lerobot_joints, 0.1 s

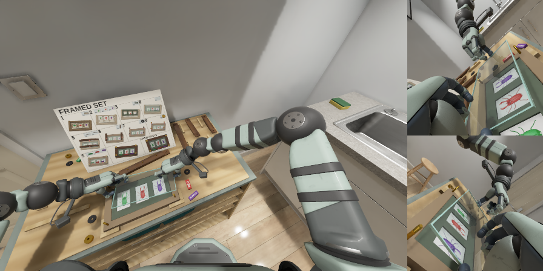R joints 112 4 44 97 -17 -22 -84, 382 148 929, -10 33 -94, -27 90 35, 28, tips 13 11 90, 13 67 91, 5 36 63, -8 34 56. L joints 144 120 53 125 69 -24 -118, 340 315 935, 14 -32 -94, -60 72 -33, 29, tips 13 -11 91, 13 -68 92, 5 -36 62, -9 -34 55. Torso joints 715. Base. Head 0 47. Camera 133 3 1448, 68 0 -73, 0 -100 0
{"right_j1.pos": 111.9, "right_j2.pos": 4.2, "right_j3.pos": 44.1, "right_j4.pos": 96.7, "right_j5.pos": -16.9, "right_j6.pos": -22.2, "right_j7.pos": -83.6, "right_grip.pos": 35, "right_thumb_x.pos": 13.0, "right_thumb_y.pos": 10.9, "right_thumb_z.pos": 90.4, "right_index_x.pos": 13.0, "right_index_y.pos": 67.3, "right_index_z.pos": 91.2, "right_middle_x.pos": 4.7, "right_middle_y.pos": 36.3, "right_middle_z.pos": 62.7, "right_ring_x.pos": -8.1, "right_ring_y.pos": 33.8, "right_ring_z.pos": 55.7, "left_j1.pos": 143.7, "left_j2.pos": 119.5, "left_j3.pos": 53.2, "left_j4.pos": 124.6, "left_j5.pos": 68.8, "left_j6.pos": -23.6, "left_j7.pos": -118.3, "left_grip.pos": 36, "left_thumb_x.pos": 13.1, "left_thumb_y.pos": -10.6, "left_thumb_z.pos": 90.8, "left_index_x.pos": 13.1, "left_index_y.pos": -67.8, "left_index_z.pos": 91.6, "left_middle_x.pos": 5.3, "left_middle_y.pos": -36.2, "left_middle_z.pos": 62.1, "left_ring_x.pos": -8.7, "left_ring_y.pos": -34.0, "left_ring_z.pos": 55.1, "t1.pos": 715.4, "forward.pos": 0.0, "left.pos": 0.0, "turn_left.pos": 0.0, "pan.pos": 0.0, "tilt.pos": 46.9}

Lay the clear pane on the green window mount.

{"right_j1.pos": 110.0, "right_j2.pos": 0.3, "right_j3.pos": 45.7, "right_j4.pos": 91.4, "right_j5.pos": -17.4, "right_j6.pos": -26.8, "right_j7.pos": -83.3, "right_grip.pos": 32, "right_thumb_x.pos": 12.6, "right_thumb_y.pos": 13.3, "right_thumb_z.pos": 89.3, "right_index_x.pos": 12.7, "right_index_y.pos": 67.6, "right_index_z.pos": 90.9, "right_middle_x.pos": 4.7, "right_middle_y.pos": 36.3, "right_middle_z.pos": 62.8, "right_ring_x.pos": -8.1, "right_ring_y.pos": 33.8, "right_ring_z.pos": 56.1, "left_j1.pos": 137.5, "left_j2.pos": 124.1, "left_j3.pos": 60.7, "left_j4.pos": 126.9, "left_j5.pos": 69.3, "left_j6.pos": -23.3, "left_j7.pos": -117.4, "left_grip.pos": 33, "left_thumb_x.pos": 14.1, "left_thumb_y.pos": -12.2, "left_thumb_z.pos": 89.8, "left_index_x.pos": 13.1, "left_index_y.pos": -67.9, "left_index_z.pos": 91.6, "left_middle_x.pos": 5.3, "left_middle_y.pos": -36.2, "left_middle_z.pos": 62.2, "left_ring_x.pos": -8.7, "left_ring_y.pos": -33.7, "left_ring_z.pos": 54.9, "t1.pos": 715.6, "forward.pos": 0.0, "left.pos": 0.0, "turn_left.pos": 0.0, "pan.pos": 0.0, "tilt.pos": 46.9}
